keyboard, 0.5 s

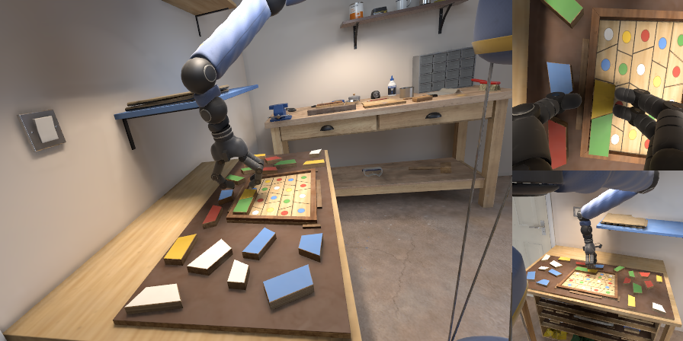R -97 320 810, 13 97 22, 98 -9 -16, 50, tips 0 -37 161, 15 35 162, -15 36 162. Base. Camera 388, -5 32 94, 99 16 0

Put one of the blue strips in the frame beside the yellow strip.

> a49 f8 w36 i4 q8 l7
